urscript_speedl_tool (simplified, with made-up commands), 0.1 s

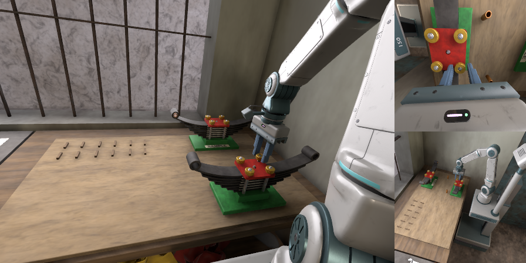R 241 312 512, 0 100 0, -36 0 93, 34. Base. Camera 462, 5 44 90, 99 -11 0

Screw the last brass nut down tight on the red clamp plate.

speedl(in_tool([0.002, -0.010, 0.000, 0.01, 0.00, -2.14]), a=5)
rq_move(177)
set_base([0.000, 0.000, 0.00])
